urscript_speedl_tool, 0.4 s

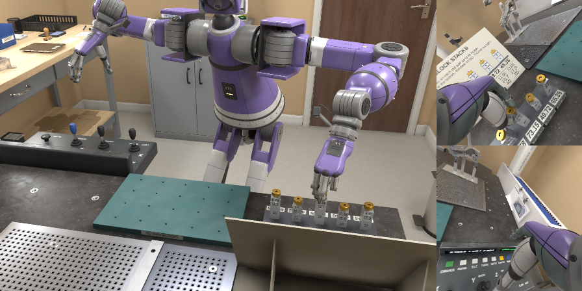R -409 422 1243, 0 100 0, -73 0 -68, 96, tips 15 -12 123, 21 106 124, 4 106 125, -13 107 122. L 248 578 803, 1 100 1, 52 -2 86, 14, tips 15 -32 124, 24 -60 126, 5 -61 125, -10 -42 56. Camera 695, -1 48 87, 100 1 0

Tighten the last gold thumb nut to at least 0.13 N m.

speedl(in_tool([0.000, 0.000, 0.000, 0.00, 0.00, 0.00]), a=5) # right
rq_move(0) # right
set_thumb([0.000, 0.000, 0.000]) # right
set_index([0.000, 0.000, 0.000]) # right
set_middle([0.000, 0.000, 0.000]) # right
set_ring([0.000, 0.000, 0.000]) # right
speedl(in_tool([0.000, -0.001, 0.000, 0.00, -0.02, 1.64]), a=5) # left
rq_move(254) # left
set_thumb([0.000, 0.000, 0.000]) # left
set_index([0.000, 0.000, 0.000]) # left
set_middle([0.000, 0.000, 0.000]) # left
set_ring([0.000, 0.000, 0.000]) # left
